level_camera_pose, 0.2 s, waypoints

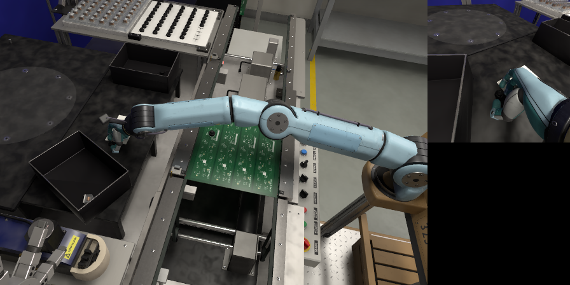R -288 863 688, -38 89 -25, -40 9 91, 19, tips 17 23 106, 17 71 107, 6 43 75, -10 40 66, -22 39 60. Camera 867, 6 77 64, 100 -8 0
R428716422462589475460509591019t500500500i500500500m500500500r500500500l500500500

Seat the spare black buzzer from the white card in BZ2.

R428716422462589475460509591020t501501499m499500500
